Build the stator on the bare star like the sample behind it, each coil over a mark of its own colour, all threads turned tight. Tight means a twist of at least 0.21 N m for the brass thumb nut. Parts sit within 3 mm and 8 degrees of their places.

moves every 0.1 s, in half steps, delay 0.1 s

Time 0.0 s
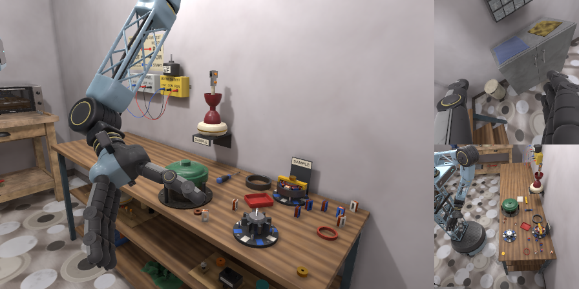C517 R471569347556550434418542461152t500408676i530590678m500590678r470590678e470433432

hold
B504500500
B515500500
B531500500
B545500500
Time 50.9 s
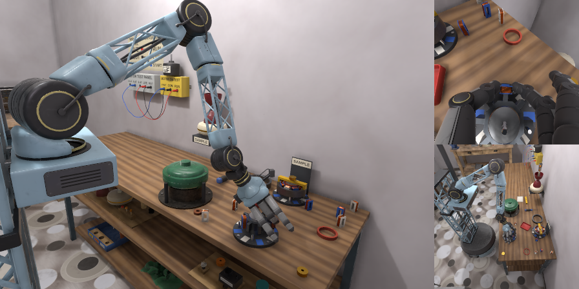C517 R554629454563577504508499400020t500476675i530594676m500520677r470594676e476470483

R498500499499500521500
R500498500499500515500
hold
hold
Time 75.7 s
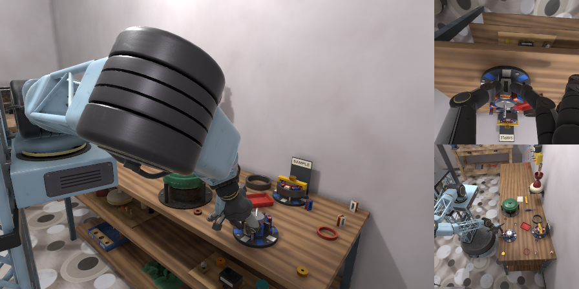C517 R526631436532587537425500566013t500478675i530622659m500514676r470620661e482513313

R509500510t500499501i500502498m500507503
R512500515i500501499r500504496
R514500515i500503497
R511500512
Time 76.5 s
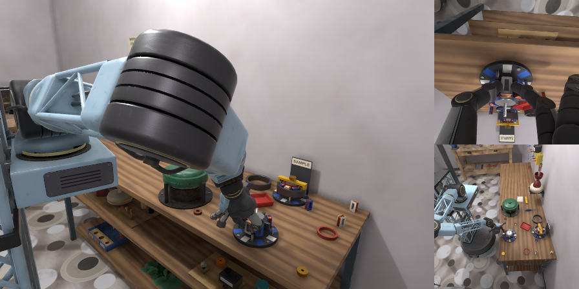C517 R529631439532587537425500566016t500480676i530622659m500519678r470624657e485513316

Rt500499501m500499500
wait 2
R496478499
R497456497498504499500t500499500m500501500e491458497
R512430508494514504500t500495499m500504499e508434526
R533424526490528511500t500492499m500508499e536422561
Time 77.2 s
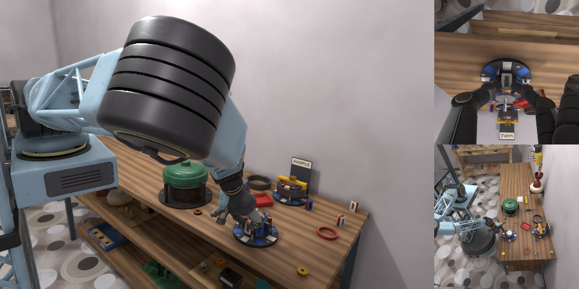C517 R528627439533587537425500566018t500478677i530622659m500519678r470624657e484509316

R554432546485542518500t500491500m500509500e564424598
R565448556482550521500t500494500e578442618
R570464560483552524500e578466624
R573474559485552525500e572484618
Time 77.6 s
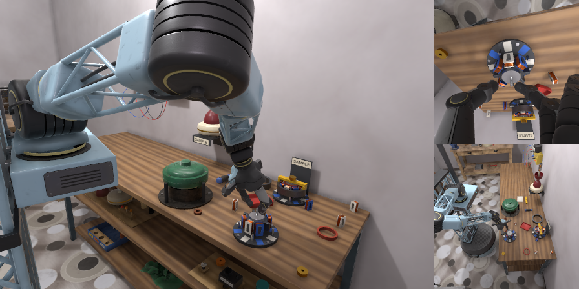C517 R538614446530593521445499584035t500470676i530622659m500528678r470625657e495495332

R571482558486554527500e565502611
R571486558490554528500e559516605
R571492558493552527500e552530594
R572494554497552527500e546538588
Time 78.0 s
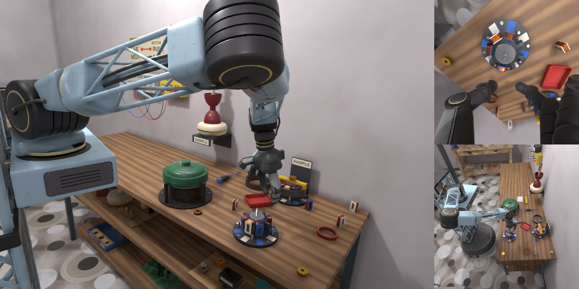C517 R552609458516599504480499598037t500469676i530622659m500529678r470625657e508495355

R572498554499552527500e542546582
R575500553501552528500e537552578
R572502554505552527500e532556572
R573504553508554526500e527556569
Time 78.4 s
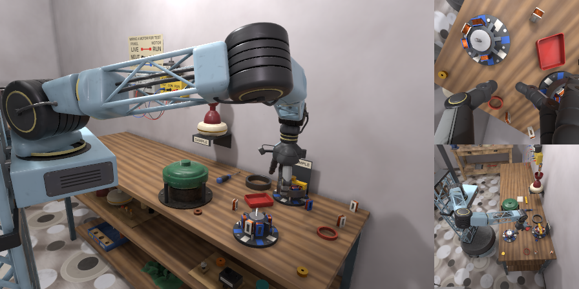C517 R566608469496600501517500599037t500469676i530622659m500529678r470625657e517504372

R572506550511554525500e523558563
R572510550511552523500e520566560
R572514550514552522500e513568553
R570518549516554520500e511570548
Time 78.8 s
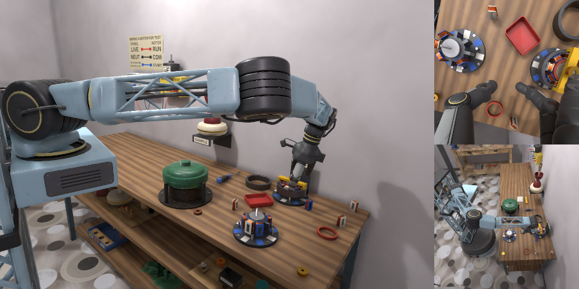C517 R580609480479597512552501585037t500469676i530622659m500529678r470625657e522517386

R570526549521554518500
R569536547522552516500
R563556545521550512500
R556568540520544509500
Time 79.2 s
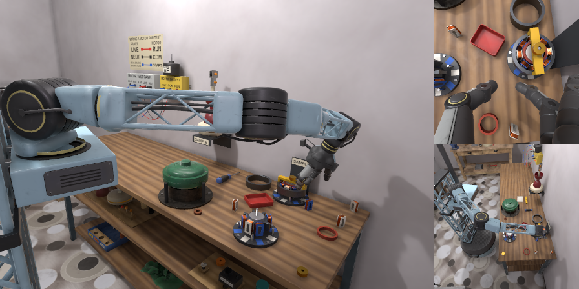C517 R594614490473590533579501561037t500469676i530622659m500529678r470625657e524531396

R536566525515530505500
R520554511508516501500
R507530504
hold
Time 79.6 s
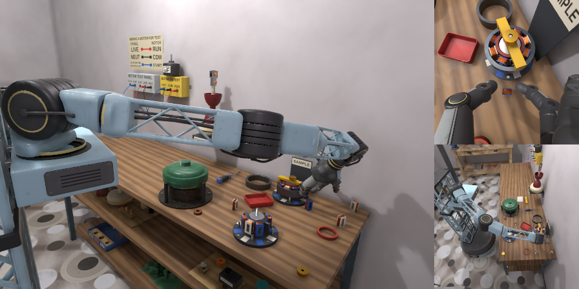C517 R602627496477585548591501542037t500469676i530622659m500529678r470625657e523543402

hold
hold
hold
hold
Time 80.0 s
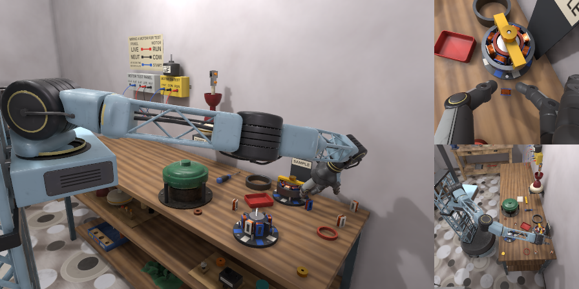C517 R603628496478585548591500541037t500469676i530622659m500529678r470625657e523543401

R502508494e499512497
R503518491500502500500
R501532490
R501536496t500502500i500503498m500499500
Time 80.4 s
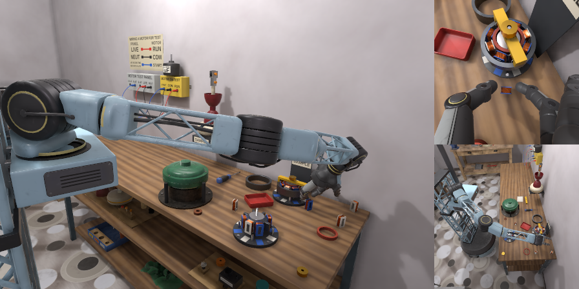C517 R603631495479585548591500540037t500469676i530622659m500529678r470625657e523545401

R498532499t500505500m500495500
R499520502t500505500
Rt500505500m500495500
Rt500505500m500495500
